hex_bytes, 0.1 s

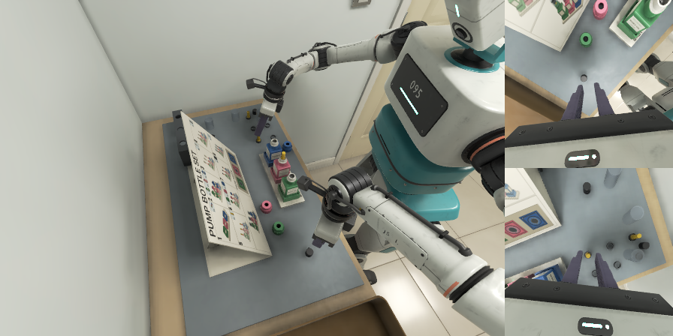R 17 676 685, -26 97 5, 22 1 98, 32. L 174 637 233, 0 100 0, 47 0 88, 27. Base. Camera 754, -1 81 59, 100 1 0

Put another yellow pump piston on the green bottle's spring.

7FA7FF802800800800C05800800800800800800C9C800800800
